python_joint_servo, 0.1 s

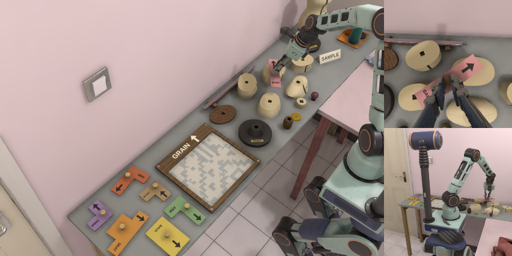R joints 46 26 17 106 16 35 -61, 533 -220 122, 37 11 -92, 31 -95 1, 15. Torso joints 280. Base. Camera 0 973 1284, 40 -48 -78, -76 -65 0
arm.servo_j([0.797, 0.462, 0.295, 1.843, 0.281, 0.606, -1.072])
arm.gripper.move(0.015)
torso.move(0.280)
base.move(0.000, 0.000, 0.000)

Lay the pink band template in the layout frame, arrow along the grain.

arm.servo_j([0.847, 0.409, 0.383, 1.942, 0.304, 0.625, -1.233])
arm.gripper.move(0.000)
